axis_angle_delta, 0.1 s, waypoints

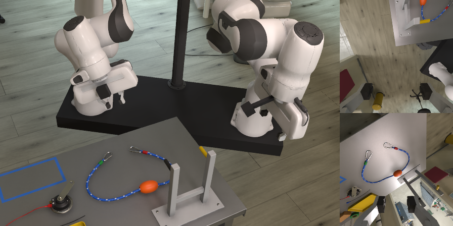R 468 -154 242, 17 44 -88, -18 89 41, 36. L 627 311 384, 2 -7 -100, -89 -45 2, 80. Camera 1497 105 1170, -74 -6 -67, -13 99 6

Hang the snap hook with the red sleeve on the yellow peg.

right position: -1.0 3.6 -6.7; rotation: -0.10 -0.46 0.88 28.8
left position: 0.0 0.0 0.0
